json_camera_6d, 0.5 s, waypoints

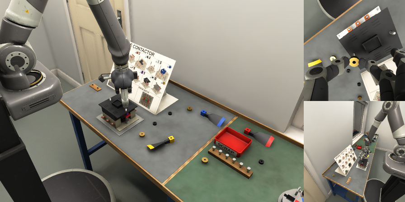R -126 1 1139, 1 80 60, -16 -59 79, 21, tips 0 -24 175, 30 95 176, 0 20 178, -30 94 176. Base. Camera 831, -1 -80 -60
{"arm": {"position": [-0.126, 0.001, 1.139], "rotation": [-0.987, 0.109, -0.122, -0.163, -0.594, 0.788], "gripper": 0.021, "thumb": [0.000, -0.024, 0.175], "index": [0.030, 0.095, 0.176], "middle": [0.000, 0.020, 0.178], "ring": [-0.030, 0.094, 0.176]}, "base": [0.000, 0.000, 0.000]}

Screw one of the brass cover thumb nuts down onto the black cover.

{"arm": {"position": [-0.126, 0.015, 1.150], "rotation": [-0.986, 0.112, -0.124, -0.167, -0.595, 0.787], "gripper": 0.007, "thumb": [0.000, -0.014, 0.171], "index": [0.030, 0.095, 0.176], "middle": [0.000, 0.004, 0.171], "ring": [-0.030, 0.094, 0.176]}, "base": [0.000, 0.000, 0.000]}
